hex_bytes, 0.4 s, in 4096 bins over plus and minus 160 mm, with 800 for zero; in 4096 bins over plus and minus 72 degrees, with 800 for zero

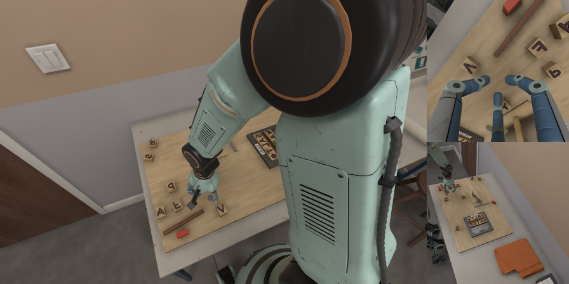R -26 624 272, 0 100 2, -64 -2 77, 32, tips 0 -24 147, 21 12 146, -20 12 147. Base. Camera 711, 0 79 62, 100 0 0

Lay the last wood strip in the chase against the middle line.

B6776187B8128028D3C60800800800800800800800800800800800800
